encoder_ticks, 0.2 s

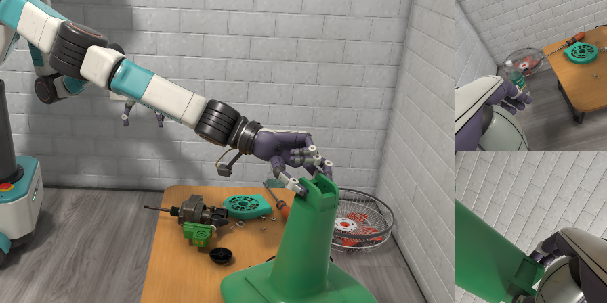R joints 98 60 -94 36 -21 -14 46, 751 -782 555, 24 -93 -27, 97 25 0, 36, tips 15 19 122, 24 71 123, 5 71 123, -8 29 64, -17 31 57. L joints 30 1 -44 123 -8 -87 48, 483 -99 422, -7 -33 -94, -100 4 6, 88, tips 15 4 122, 21 -98 120, 4 -99 123, -13 -100 119, -28 -98 101. Torso joints 7. Camera 435 -1469 951, 20 89 -41, 98 -20 4
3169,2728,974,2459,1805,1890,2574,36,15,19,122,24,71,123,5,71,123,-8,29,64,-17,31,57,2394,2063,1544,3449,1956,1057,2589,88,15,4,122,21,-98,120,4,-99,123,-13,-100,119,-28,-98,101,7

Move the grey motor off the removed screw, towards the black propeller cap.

3181,2751,948,2498,1861,1857,2540,21,18,66,99,21,44,114,5,46,112,-8,29,63,-17,31,57,2394,2064,1544,3449,1956,1058,2589,88,15,4,122,21,-98,121,4,-100,123,-12,-100,120,-28,-98,101,7
